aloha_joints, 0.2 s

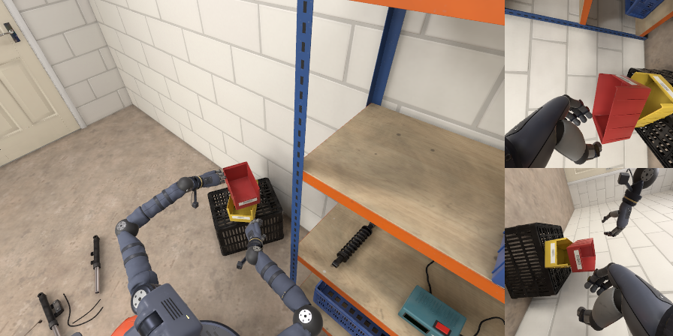R joints 99 6 -99 90 -143 40 -154, 597 185 544, 71 8 -70, 15 96 26, 36, tips 15 21 124, 21 72 125, 4 72 125, -12 72 121, -28 75 109. L joints 116 78 -103 89 78 -45 -34, 625 527 622, 50 50 -71, -78 61 -11, 46, tips 15 -16 124, 21 -77 125, 4 -77 125, -13 -77 121, -27 -80 109. Torso joints 153. Camera 109 -393 1707, 46 55 -70, 71 -70 -8
[2.028, 1.353, -1.797, 1.556, 1.368, -0.779, -0.599, 0.48, 0.015, -0.016, 0.124, 0.021, -0.077, 0.125, 0.004, -0.077, 0.125, -0.013, -0.077, 0.121, -0.027, -0.080, 0.109, 1.732, 0.100, -1.727, 1.571, -2.493, 0.701, -2.680, 0.37, 0.015, 0.021, 0.124, 0.021, 0.072, 0.125, 0.004, 0.072, 0.125, -0.012, 0.072, 0.121, -0.028, 0.075, 0.109, 0.153]

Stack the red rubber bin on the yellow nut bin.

done
